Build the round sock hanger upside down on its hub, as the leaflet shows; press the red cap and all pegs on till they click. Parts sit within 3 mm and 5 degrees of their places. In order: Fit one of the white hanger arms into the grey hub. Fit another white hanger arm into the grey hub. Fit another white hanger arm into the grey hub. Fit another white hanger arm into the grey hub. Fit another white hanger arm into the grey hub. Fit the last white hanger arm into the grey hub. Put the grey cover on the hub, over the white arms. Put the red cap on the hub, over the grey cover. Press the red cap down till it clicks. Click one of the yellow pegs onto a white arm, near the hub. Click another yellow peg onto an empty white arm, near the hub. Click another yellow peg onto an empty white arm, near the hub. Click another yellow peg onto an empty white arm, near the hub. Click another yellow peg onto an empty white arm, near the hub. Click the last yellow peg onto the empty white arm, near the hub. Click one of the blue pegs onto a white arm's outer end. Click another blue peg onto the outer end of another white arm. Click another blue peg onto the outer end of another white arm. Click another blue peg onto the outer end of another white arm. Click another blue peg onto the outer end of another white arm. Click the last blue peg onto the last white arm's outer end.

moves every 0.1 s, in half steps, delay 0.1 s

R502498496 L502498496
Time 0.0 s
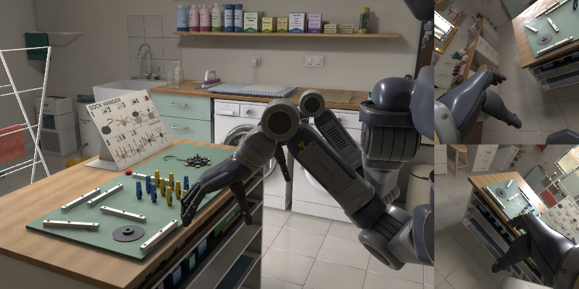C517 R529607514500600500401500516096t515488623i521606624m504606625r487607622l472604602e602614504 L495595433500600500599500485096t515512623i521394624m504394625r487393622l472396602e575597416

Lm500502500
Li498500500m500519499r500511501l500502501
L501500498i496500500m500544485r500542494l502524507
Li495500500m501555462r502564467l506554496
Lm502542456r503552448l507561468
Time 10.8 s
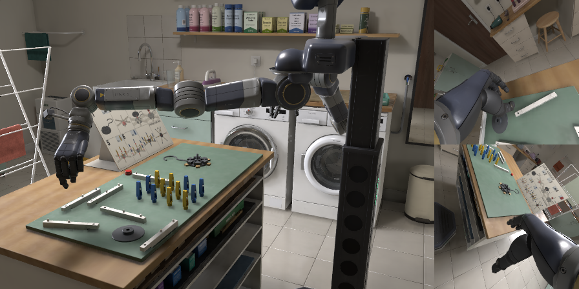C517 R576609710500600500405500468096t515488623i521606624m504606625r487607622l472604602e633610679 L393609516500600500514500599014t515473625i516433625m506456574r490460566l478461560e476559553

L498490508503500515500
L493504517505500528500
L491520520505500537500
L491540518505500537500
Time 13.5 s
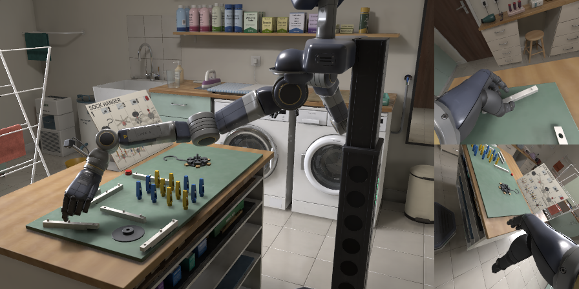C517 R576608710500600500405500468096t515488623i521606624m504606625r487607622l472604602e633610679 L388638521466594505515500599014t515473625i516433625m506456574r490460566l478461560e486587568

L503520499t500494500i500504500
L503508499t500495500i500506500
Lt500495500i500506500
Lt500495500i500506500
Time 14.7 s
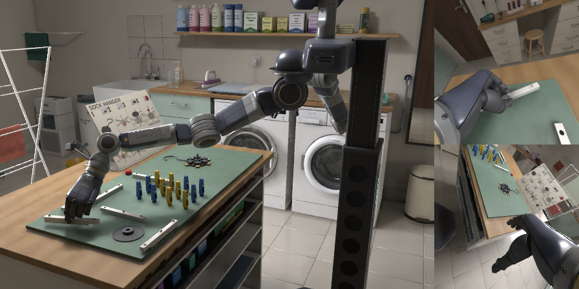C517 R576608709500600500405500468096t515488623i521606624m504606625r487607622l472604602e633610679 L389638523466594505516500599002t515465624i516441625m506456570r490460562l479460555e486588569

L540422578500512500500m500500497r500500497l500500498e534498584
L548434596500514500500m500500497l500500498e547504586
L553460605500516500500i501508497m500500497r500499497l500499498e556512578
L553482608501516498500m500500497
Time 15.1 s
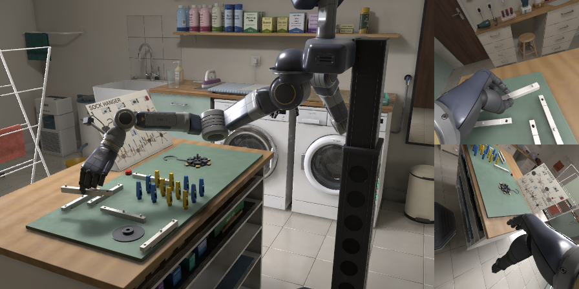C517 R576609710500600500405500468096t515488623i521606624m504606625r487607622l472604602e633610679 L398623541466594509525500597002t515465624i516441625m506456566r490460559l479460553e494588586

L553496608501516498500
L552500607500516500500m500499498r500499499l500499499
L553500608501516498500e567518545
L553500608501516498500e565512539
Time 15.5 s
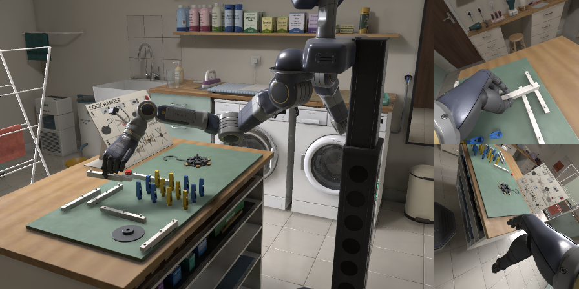C517 R576609710500600500405500468096t515488623i521606624m504606625r487607622l472604602e633610679 L409622566467594513537500593002t515464624i516440625m507455563r490459557l478459551e509594599

L552500607500516500500r499499499e563512531
L552500607500516500500e561510526
L553500605501516498500
L553500605501516498500
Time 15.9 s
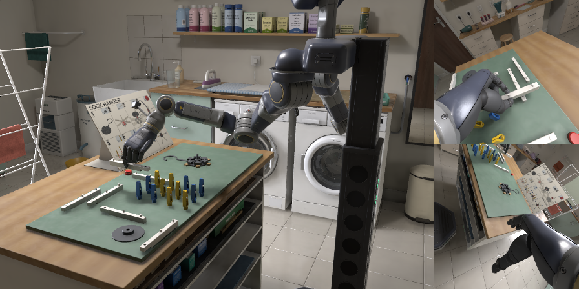C517 R576609710500600500405500468096t515488623i521606624m504606625r487607622l472604602e633610679 L422622593470594517549500587002t515464624i516440625m507455563r490458556l478458551e527597608

L552500607501516498500
L552498607500514500500
L552498607500516500500e543494516
L552500607501516498500e539490516
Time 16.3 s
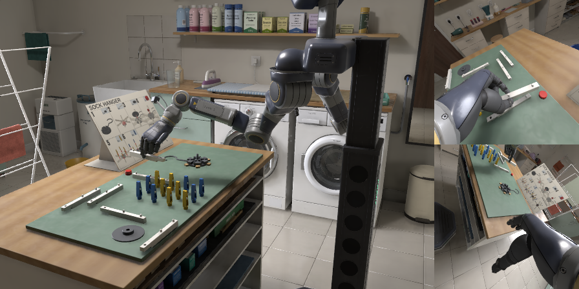C517 R576609710500600500405500468096t515488623i521606624m504606625r487607622l472604602e633610679 L433622615472594520557500582002t515464624i516440625m507455563r490458556l478458551e535598610

L552500607503516499500e533488515
L553500605500516500500e529488513
L553498605500516500500e522484514
L552498607503516499500e517480516
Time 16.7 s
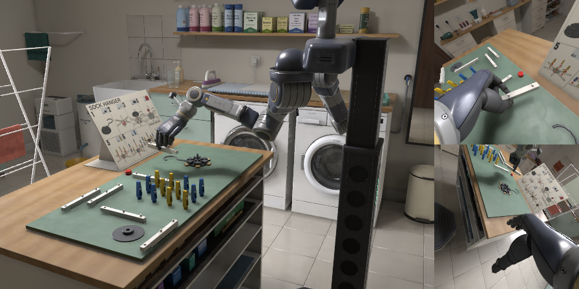C517 R576609710500600500405500468096t515488623i521606624m504606625r487607622l472604602e633610679 L444622639475594523567500574002t515464624i516440625m507455563r490458556l478458551e543596613

L552504607503516499500e512478516
L551510604500516500500e506476514
L550526602500516500500e500478513
L547542595503514499500
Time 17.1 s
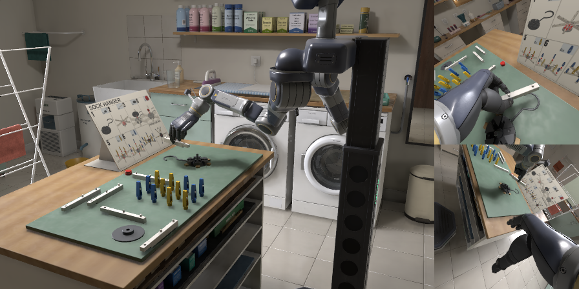C517 R576609710500600500405500468096t515488623i521606624m504606625r487607622l472604602e633610679 L455624663478594526575500566002t515465624i516440625m507455563r490458556l478458551e546591616

L537552574503512499500
L525554550500508500500
L514542525
L504526505503502499500
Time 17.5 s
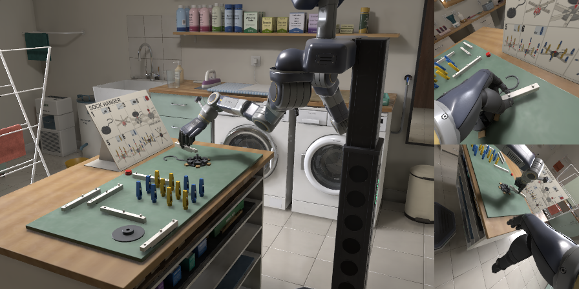C517 R576609710500600500405500468096t515488623i521606624m504606625r487607622l472604602e633610679 L463636679480594527580500560002t515465624i516440625m507455563r490458556l478458551e542588617

L502512496
L502502496
hold
hold
hold
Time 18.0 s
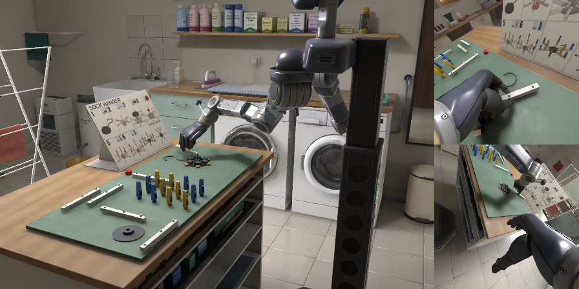C517 R576609710500600500405500468096t515488623i521606624m504606625r487607622l472604602e633610679 L463638679480594528580499559002t515465624i516440625m507455563r490458556l478458551e542589617

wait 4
L500498496
hold
hold
hold
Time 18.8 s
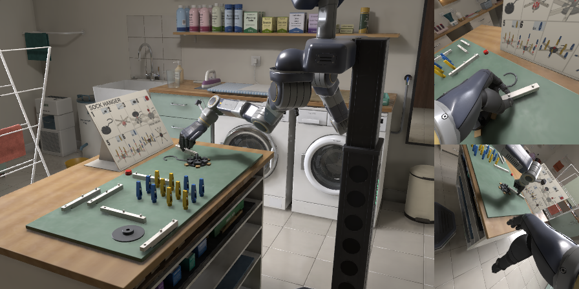C517 R576609710500600500405500468096t515488623i521606624m504606625r487607622l472604602e633610679 L463638679480594528580499559002t515465624i516440625m507455563r490458556l478458551e542589617

L498492495500496504500
L496488491500494509500
L498494492
L500506496501498503500
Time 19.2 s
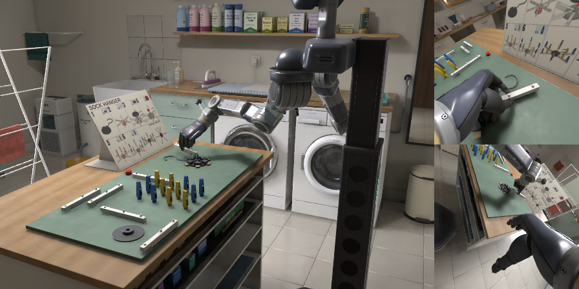C517 R576609710500600500405500468096t515488623i521606624m504606625r487607622l472604602e633610679 L462637678476593528579502561002t515465624i516440625m507455563r490458556l478458551e543590617

hold
hold
hold
hold
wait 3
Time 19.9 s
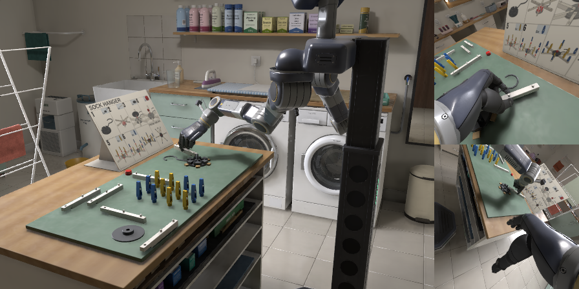C517 R576609710500600500405500468096t515488623i521606624m504606625r487607622l472604602e633610679 L462638678475593528578502562002t515465624i516440625m507455563r490458556l478458551e542590616

L501504498
L501508498
L502508496
L502508496
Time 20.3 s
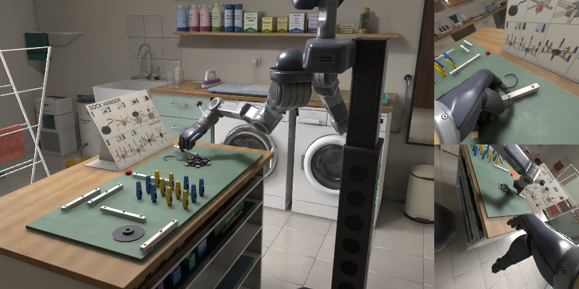C517 R576609710500600500405500468096t515488623i521606624m504606625r487607622l472604602e633610679 L462639678475593528578502562002t515465624i516440625m507455563r490458556l478458551e542590616

L502506496500508500500
L500502496500518500500
L500500496500524500500
L499498497500520500500
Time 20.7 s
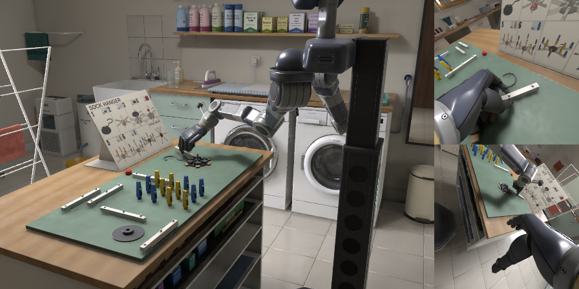C517 R576609710500600500405500468096t515488623i521606624m504606625r487607622l472604602e633610679 L462640678478593530584502555002t515465624i516440625m507455563r490458556l478458551e544593615

L499500497500506500500
L503504499500492500500
L503506499500486500500
L502506496502486501500
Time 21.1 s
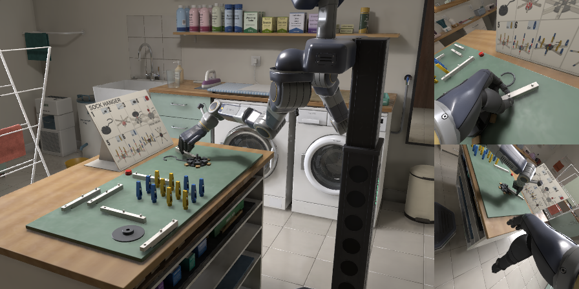C517 R576609710500600500405500468096t515488623i521606624m504606625r487607622l472604602e633610679 L462641678479593530585502553002t516465624i516440625m507455563r490458556l478458551e545594614

L500506496
L502504496500498500500
hold
L501498498
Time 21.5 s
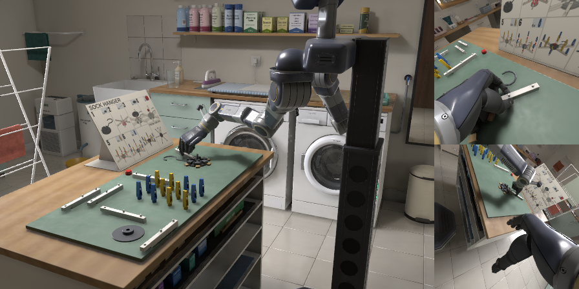C517 R576609710500600500405500468096t515488623i521606624m504606625r487607622l472604602e633610679 L462643678477593529582503557002t515465624i516440625m507455563r490458556l478458551e543593615

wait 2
L502500496t501493498i501506498r500499500
Lt500498500i500502500
Lt500501500i500499500r500501500
L500496496r500501500
L498486495t500502500i500498500
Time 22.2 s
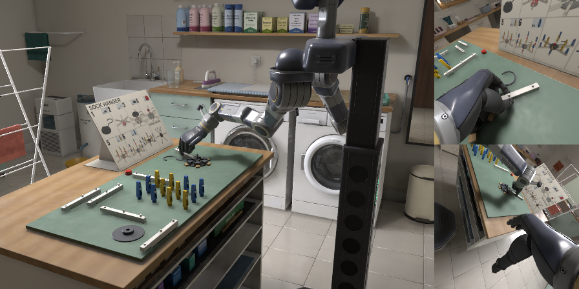C517 R576609710500600500405500468096t515488623i521606624m504606625r487607622l472604602e633610679 L462643678477593529582503557004t515466624i515439626m507455563r490458556l478458551e543593615

L494470490498502499500t500503500i500497500e511490506
L481450472496508498500t500507500i499495500m500500502r500501502l500501501
L467440451493514496500t500506500m500502506r500502503l501503503
L449454425489518492500m500501504r500501506l501502505
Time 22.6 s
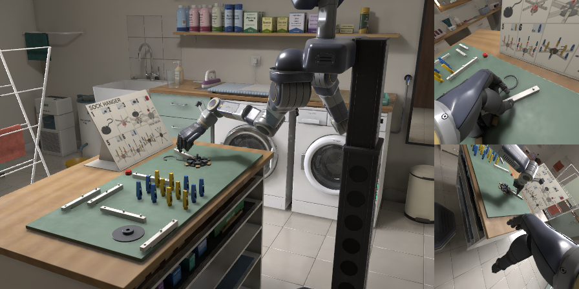C517 R576609710500600500405500468096t515488623i521606624m504606625r487607622l472604602e633610679 L459635674479594528584503554011t515470624i515435625m507455564r490459557l478459551e546593615

L435474409487524491500m500501507
L429490400484526492500r500500503l500500502
L428496398481528492500m500500505r500500502l500500502e466506491
L429498400482528495500r500500502e461502493
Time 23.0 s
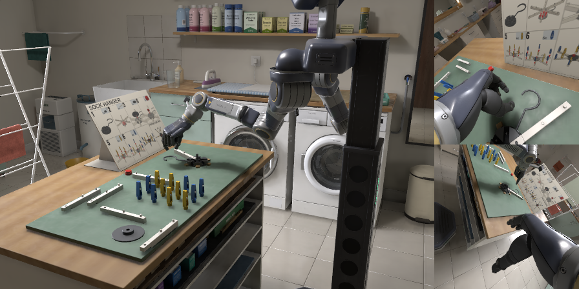C517 R576609710500600500405500468096t515488623i521606624m504606625r487607622l472604602e633610679 L447630657489597521592502540013t515473624i515433625m507457571r490460562l479461556e542595613

L430498401482528495500m499500502r500500502e454502489
L431498400482528495500r500500502l500500502e447500485
L431498400481528497500r500500502e443496483
L431498400480528499500e440494481
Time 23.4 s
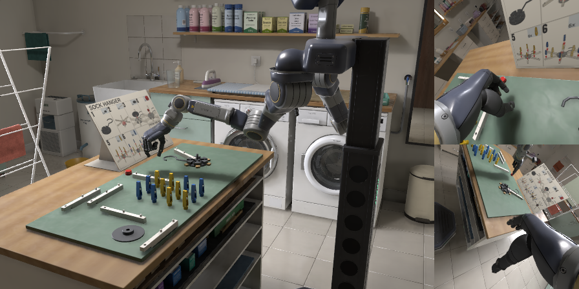C517 R576609710500600500405500468096t515488623i521606624m504606625r487607622l472604602e633610679 L432630635497599510598501519014t515473624i515433625m506457574r490460564l478461558e532596611

L431500400482526499500l501500501
L430500401482526499500
L432498402481528501500
L433498401481528501500
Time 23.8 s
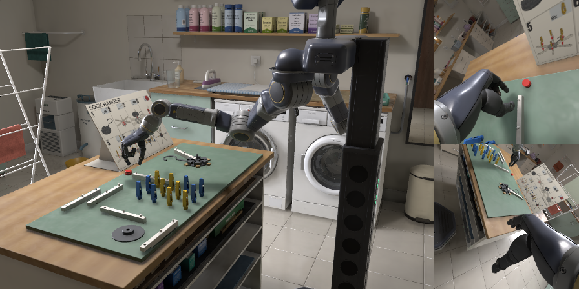C517 R576609710500600500405499468096t515488623i521606624m504606625r487607622l472604602e633610679 L414630610499600494600501496014t515473624i515433625m506457574r490460566l479461559e515594603

L433498401481528501500e435484461
L433498401482528504500e437480457
L435500402484528505500e439482449
L435500402483526507500e439482440
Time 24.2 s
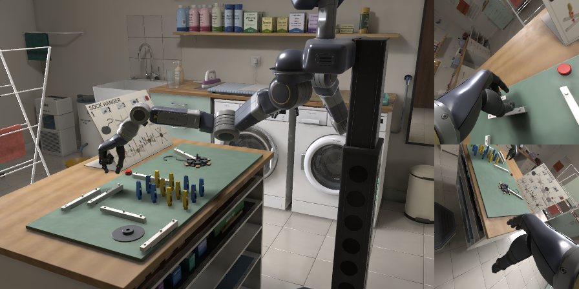C517 R576609710500600500405500468096t515488623i521606624m504606625r487607622l472604602e633610679 L400630591496598482597500477014t515473624i515433625m506457574r490460566l479461559e504591596

L437500405483526507500e443480438
L448510420486522506500
L461518441490516506500
L479520466495510504500
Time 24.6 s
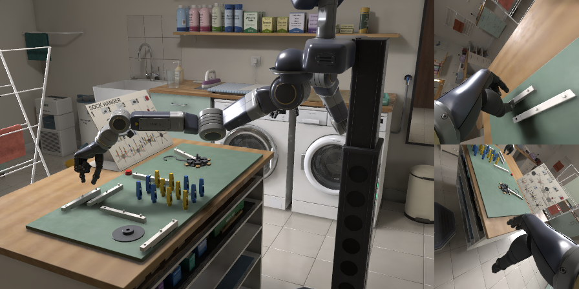C517 R576609709500600500405500468096t515488623i521606624m504606625r487607622l472604602e633610679 L385632569487595470591499458014t515473624i515433625m506457574r490460566l479461559e490587581

L494518486
L500512496
hold
hold
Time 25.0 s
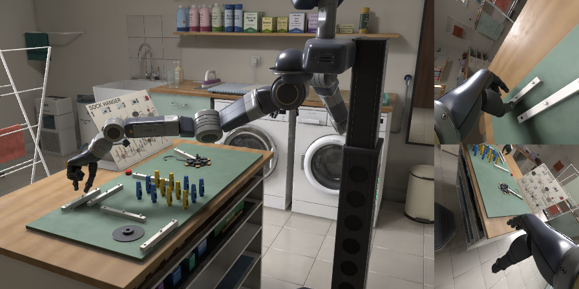C517 R576608710500600500405500468096t515488623i521606624m504606625r487607622l472604602e633610679 L383635566485594470590500455014t515473624i515433625m506457574r490460566l479461559e489587578

hold
hold
hold
L502500501
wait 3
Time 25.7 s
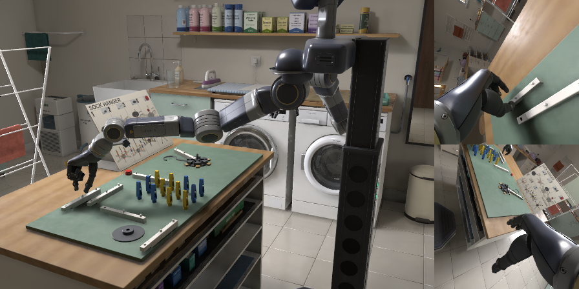C517 R576609710500600500405500468096t515488623i521606624m504606625r487607622l472604602e633610679 L383635566485594470590500456014t515473624i515433625m506457574r490460566l479461559e489587579

L504506497
L505514496
L505526496
L505534496t500496500i500505500
L504528497t500495500
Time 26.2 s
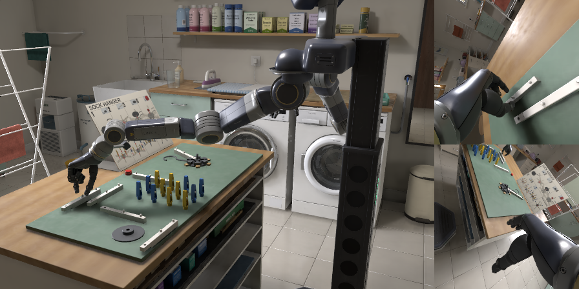C517 R576609710500600500405500468096t515488623i521606624m504606625r487607622l472604602e633610679 L384640566485594470590500455013t515473624i515433625m506457574r490460566l479461559e490589577

L502518496t500495500i501506500
L502508496499500502500t500496500i501506500
Lt500496500i501506500
Lt500496500i501506500
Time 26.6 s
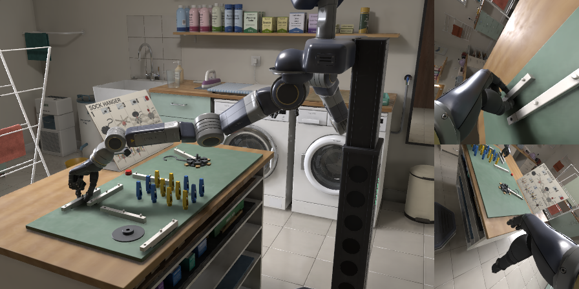C517 R576608710500600500405500468096t515488623i521606624m504606625r487607622l472604602e633610679 L384643565485594469590500456005t515468624i516439626m506457574r490460566l479461559e490590577

Lt500498499i500503499
Lt501493498i501507497m500500499r500500499l500500499
Lt501489496i501511495m501500497r500500497l500500497
L503496499l501500497
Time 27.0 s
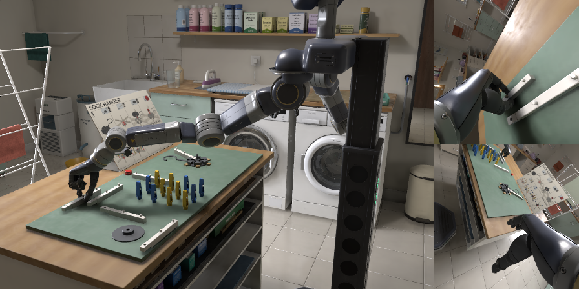C517 R576609710500600500405500468096t515488623i521606624m504606625r487607622l472604602e633610679 L384643566485594469590500456003t515467624i516442625m506456574r490460565l479461559e490590577

L504484500t501489497i502510497m500500497r500500497
L511470506500502500500t501490497i502509497m500500497r500500497l501499498
L528456520500506500500m500500497l500500498
L551450536500512500500t501491497i501509497m500500497r500500497l500500498e535512553
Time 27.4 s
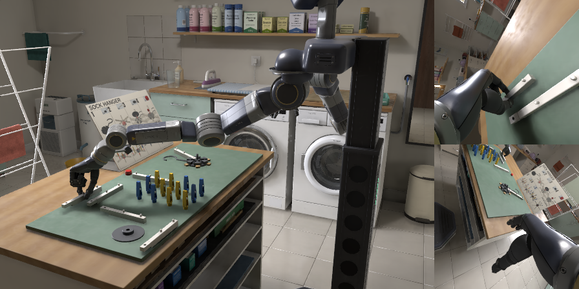C517 R576608709500600500405500468096t515488623i521606624m504606625r487607622l472604602e633610679 L385640566484594469589500455002t515466624i516442625m506456570r490460562l479461556e491590579

L574462556500518500500m500500497r500500497l500500498
L592482570501520498500t501491498m500500497l500499498
L599494573499522497500m500500497r500499497l500499498
L599498573498524499500i501508498m500500497e582542537
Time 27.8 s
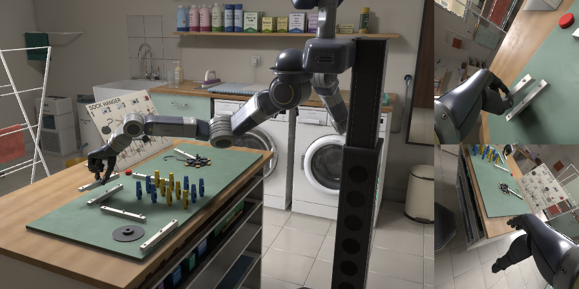C517 R576609710500600500405500468096t515488623i521606624m504606625r487607622l472604602e633610679 L402632580480594472582501443003t515467624i516442625m507456566r490460559l479460553e508599593

L599500573500524500500e584538529
L601502574501524498500m500499498r500499499l500499499e584538518
L601502574501524498500e580536507
L601500574501522498500e579534501
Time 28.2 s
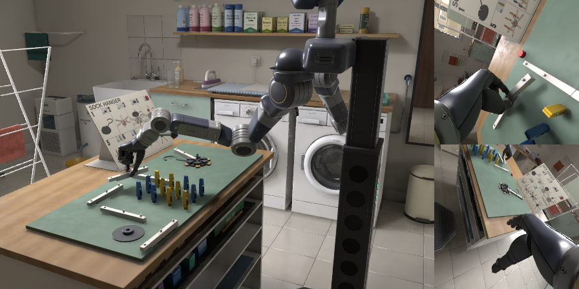C517 R576609710500600500405500468096t515488623i521606624m504606625r487607622l472604602e633610679 L421632595475594475572501430003t515466624i516442626m507456563r490459557l478459552e522606597

L599500573501522498500r499499499e576530493
L598502575501524498500e571528486
L600502576501524498500e567526481
L601500574501524498500e564524478
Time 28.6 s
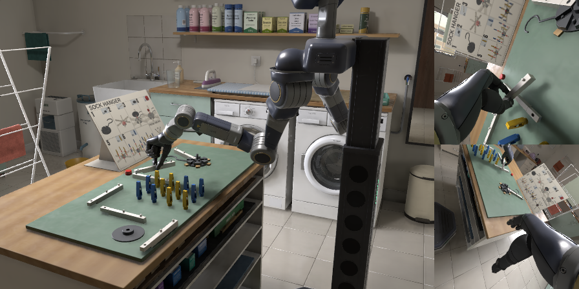C517 R576609710500600500405500468096t515488623i521606624m504606625r487607622l472604602e633610679 L442632612471594480559501419003t515466624i516442626m507455563r490458556l478459551e540613595

L599500573501524498500e556518476
L599500573501524498500e550516475
L599500573501522498500e544514473
L599500573500522500500e538510475
